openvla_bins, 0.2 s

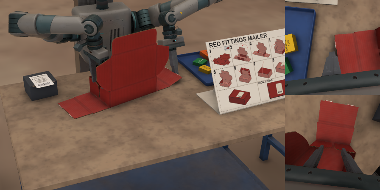R -183 -54 1790, 5 85 53, -60 -39 70, 64. L 159 -111 2041, 15 97 19, -80 23 -55, 0. Base. Camera 917, 1 -87 -49

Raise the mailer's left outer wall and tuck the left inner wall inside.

128 128 128 128 128 128 132 124 119 120 118 121 140 0 128 128 128
